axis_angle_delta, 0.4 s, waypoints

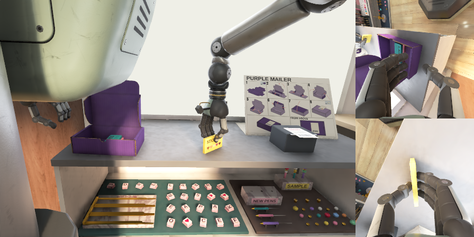R 492 -332 770, 0 0 -100, 76 64 0, 5, tips 0 -12 145, 23 11 146, 0 11 147, -23 11 147. L 465 210 831, 1 -60 -80, -1 80 -60, 31, tips 0 25 145, 23 -23 146, 0 -23 146, -23 -23 146. Base. Camera -163 -166 1029, 96 -4 -28, -4 -100 4

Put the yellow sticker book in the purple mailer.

right position: -0.3 1.1 5.3; rotation: 0.02 0.00 1.00 1.1; gripper: 0.0; thumb: 0.0 1.4 -0.7; index: 0.0 -0.8 -0.3; middle: 0.0 -0.8 -0.3; ring: 0.0 -0.8 -0.3
left position: 0.0 0.0 0.0; rotation: -1.00 -0.03 0.03 0.1; gripper: 3.1; thumb: 0.0 0.0 0.0; index: 0.0 0.0 0.0; middle: 0.0 0.0 0.0; ring: 0.0 0.0 0.0
base: 0.0 0.0 0.0
